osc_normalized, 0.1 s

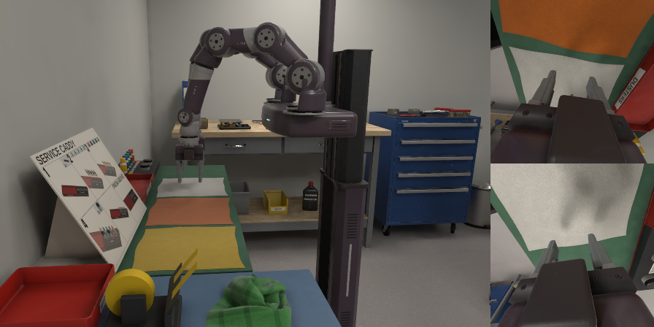R 414 -178 58, 0 0 -100, 100 -2 0, 60. L 423 11 59, 0 0 -100, 100 -4 0, 61. Base. Camera 389 1393 431, -12 -97 -22, -99 12 1

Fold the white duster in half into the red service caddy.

[0.001, -0.006, -0.025, 0.000, 0.000, 0.000, -0.27, -0.005, -0.012, -0.025, 0.000, 0.000, 0.000, -0.30, 0.000, 0.000, 0.000]
